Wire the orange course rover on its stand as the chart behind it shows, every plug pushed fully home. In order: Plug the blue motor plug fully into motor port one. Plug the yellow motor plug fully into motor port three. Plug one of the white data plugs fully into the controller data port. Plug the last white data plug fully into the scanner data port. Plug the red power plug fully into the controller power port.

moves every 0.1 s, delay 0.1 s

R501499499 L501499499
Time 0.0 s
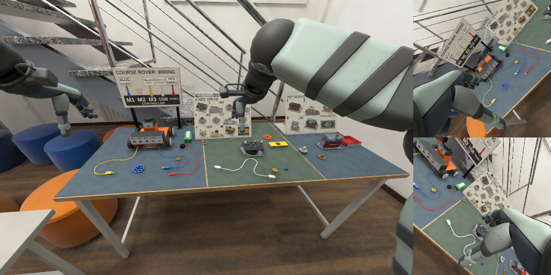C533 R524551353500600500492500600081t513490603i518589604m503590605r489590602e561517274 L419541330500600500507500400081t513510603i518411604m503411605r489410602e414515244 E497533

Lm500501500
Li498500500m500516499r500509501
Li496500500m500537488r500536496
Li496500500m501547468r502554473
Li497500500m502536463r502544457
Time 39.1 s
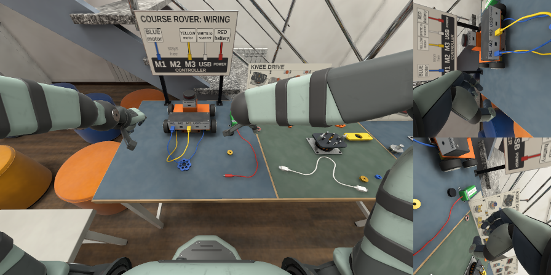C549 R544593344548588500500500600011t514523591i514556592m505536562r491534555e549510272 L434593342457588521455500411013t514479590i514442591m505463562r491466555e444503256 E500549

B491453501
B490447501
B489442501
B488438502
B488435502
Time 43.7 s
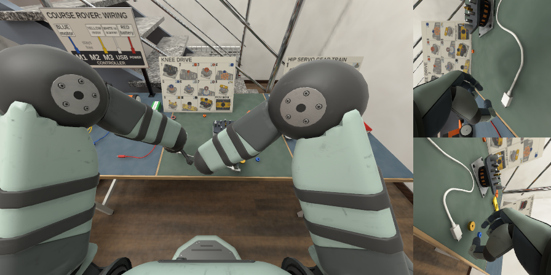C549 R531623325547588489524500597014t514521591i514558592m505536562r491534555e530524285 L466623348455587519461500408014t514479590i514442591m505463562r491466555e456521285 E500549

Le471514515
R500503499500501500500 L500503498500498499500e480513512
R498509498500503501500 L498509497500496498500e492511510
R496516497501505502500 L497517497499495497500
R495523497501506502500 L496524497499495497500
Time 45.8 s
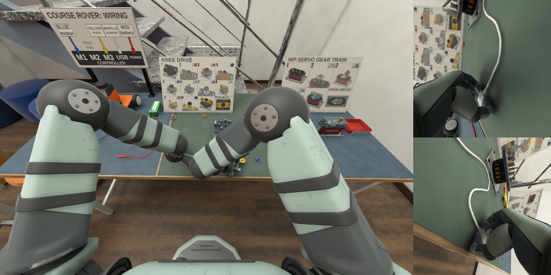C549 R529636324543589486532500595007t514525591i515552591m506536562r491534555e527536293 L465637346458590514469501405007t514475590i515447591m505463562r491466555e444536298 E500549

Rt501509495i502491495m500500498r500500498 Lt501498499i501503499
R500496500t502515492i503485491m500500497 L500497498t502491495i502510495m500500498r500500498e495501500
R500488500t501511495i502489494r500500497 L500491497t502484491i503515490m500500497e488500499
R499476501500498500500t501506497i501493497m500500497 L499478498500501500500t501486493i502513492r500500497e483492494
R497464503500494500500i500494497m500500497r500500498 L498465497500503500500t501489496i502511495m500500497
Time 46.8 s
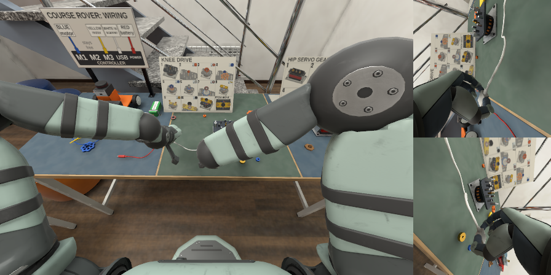C549 R526612329546589502495500600005t515526590i515552592m506536555r491534550e538519282 L462612344463589525443500418006t515474590i515449591m505463556r491466550e424524284 E500549

R494475510500466499500t501512494i502488493m500501498r500501498 L491469492501533501500t501489495i501510495m500500498r500499498
R495478510500466499500t501514493i502486492r500501498 L492473493501534501500t501487494i502512494m500499498r500499498
R496481510500466500500t501516492i503485491m500501499e559504496 L493478494501534501500t502485492i503513492
R497484510500465500500t502517490i503483489r500501499e560512498 L494484495501532501500t502483491i503515491r500499499
R498486510501465499500t502518490i501483489e556517498 L496488496501530501500t502481490i503517490r500499499
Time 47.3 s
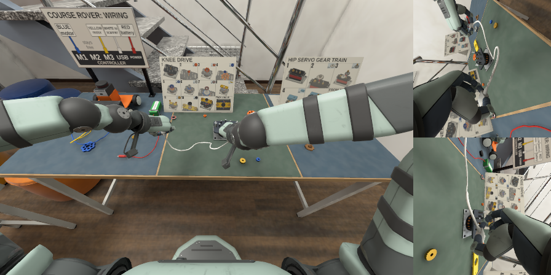C549 R522600336536589529436500577005t514526590i517551592m506537553r491535547e565514277 L458597341485588545406501466006t515474590i515449591m505462553r491465548e397530267 E500549

R498488508501465499500 L497492497501524501500
R498490506501465499500 L498496498501516500500t502483491i503516491
R499492505501466499500 L499499498501509500500t502488494i501512493m500500499
R501495504501468500500 L500500498500504500500t502491496i501509495
R501497502501475500500
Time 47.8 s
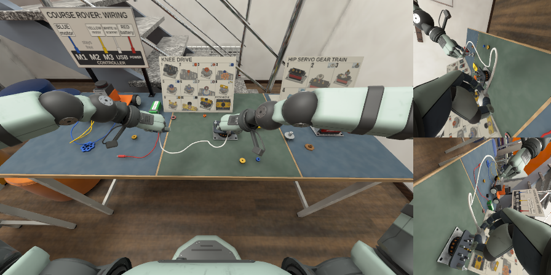C549 R519595341511588546402500522006t514526591i515551592m506538553r491536547e589523275 L457594340500587549400500499006t515474591i516449592m505462553r491464547e391534264 E500549

R501499501501483500500 Lt501491496
R500499500500490500500t502516491i503484490 L500499499
R500499499500496500500t501511494i502488493r500501499
Rt501508496i501491495
hold
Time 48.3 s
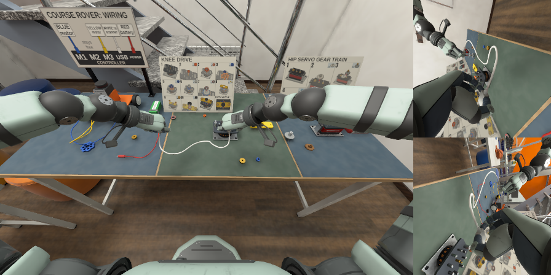C549 R519594341499588548400500499006t515526591i515551592m506538552r491537547e594528276 L457594340500587549400500499006t515474591i516449592m505462552r491464547e392534264 E500549

hold
hold
hold
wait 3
B501504500
B502510500
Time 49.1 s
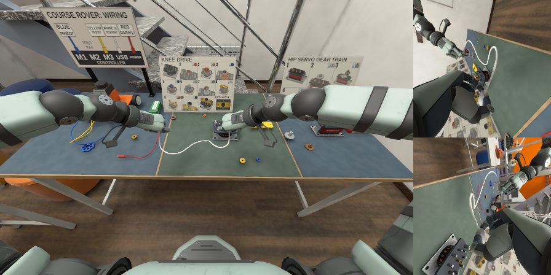C549 R519594341500588548400500499006t515526590i515551592m506538553r491537546e594528276 L457594341500587549400500499006t515474591i516449592m505462552r491464547e392534264 E500549

B503518500
B505525500
B506532500
B507539500
B508545500
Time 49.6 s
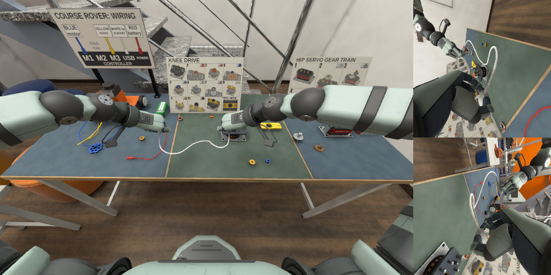C549 R519594342500588548400500499006t515526590i515551592m506538552r491537546e595528276 L456594341500587548400500499006t515474591i516449592m505462552r491464547e393534263 E500549

B509550499
B510555499
B511559500
B512562500
B512564500
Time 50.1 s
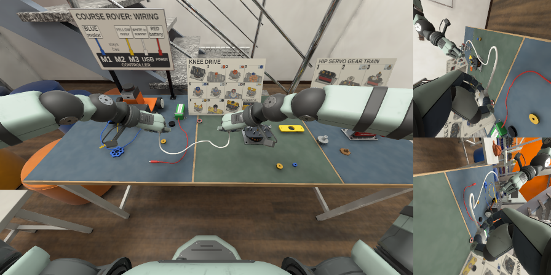C549 R519594342500588548400500499006t515526590i515551592m506538552r491537546e597528276 L457594341500587549400500499006t515474591i516449592m505462552r491464547e395534263 E500549

B513566500
B513566500
B513566499
B512565499
B512564500
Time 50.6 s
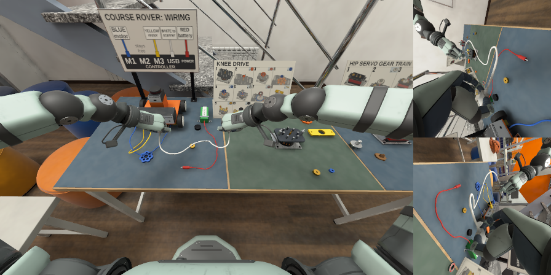C549 R519594341500588548400500499006t515526590i515551592m506538552r491537546e597528275 L457594340500587548400500499006t515474591i516449592m505462552r491464547e395534263 E500549

B511561500
B510557500
B509552500
B509547500
B508542499
